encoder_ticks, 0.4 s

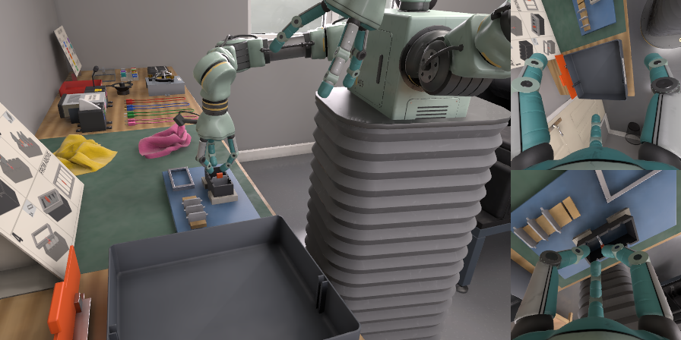R joints 82 13 -87 97 -142 121 -1, 471 -25 107, 3 -11 -99, -73 -68 6, 22, tips 0 -19 146, 16 10 146, -16 9 146. L joints 3 122 38 141 -79 79 -114, 307 249 394, 40 -16 -90, -85 -43 -30, 142, tips 0 82 147, 71 -41 147, -71 -41 147. Torso joints 406. Base. Camera 489 844 513, -12 -89 -44, -99 13 1
2978,2201,1054,3150,436,3423,2032,22,0,-19,146,16,10,146,-16,9,146,2086,3435,2481,3653,1149,2951,745,142,0,82,147,71,-41,147,-71,-41,147,406,0,0,2048

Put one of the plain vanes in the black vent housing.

2970,2106,1071,2935,460,3357,1958,22,0,-19,146,17,10,146,-16,9,146,2086,3436,2482,3653,1150,2950,746,142,0,82,147,71,-41,147,-71,-41,147,406,0,0,2048
